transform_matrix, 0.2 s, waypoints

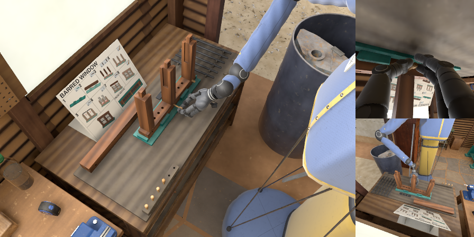R 663 -185 57, 66 18 -72, -26 97 0, 3, tips 0 -15 176, 15 8 177, -15 14 178. Base. Camera 345 605 1239, 22 -51 -83, -91 -41 0
matrix: -0.701 -0.259 0.665 0.663 -0.185 0.966 0.181 -0.185 -0.689 0.004 -0.725 0.057; gripper: 0.003; thumb: 0.000 -0.015 0.176; index: 0.015 0.008 0.177; middle: -0.015 0.014 0.178
base: 0.000 0.000 0.000

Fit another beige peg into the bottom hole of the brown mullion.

matrix: -0.701 -0.258 0.665 0.669 -0.185 0.966 0.180 -0.186 -0.688 0.003 -0.725 0.056; gripper: 0.000; thumb: 0.000 -0.013 0.176; middle: -0.015 0.009 0.177
